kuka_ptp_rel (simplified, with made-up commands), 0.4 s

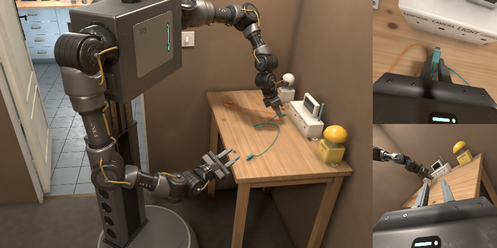R joints 3 5 -38 74 -31 28 21, 396 106 89, 39 91 17, 87 -29 -40, 30. L joints 70 68 -118 96 -28 -35 -37, 455 563 51, 37 26 -89, 57 -82 0, 17. Torso joints 866. Base. Camera 721 -839 849, -41 74 -53, 87 49 0

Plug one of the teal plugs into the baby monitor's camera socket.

R: PTP_REL {A1 0.04, A2 -0.02, A3 0.00, A4 -0.06, A5 0.00, A6 0.01, A7 0.01}
L: PTP_REL {A1 -0.23, A2 -1.46, A3 0.64, A4 -4.86, A5 0.62, A6 3.74, A7 -1.19}
L: GRIP(0.0)
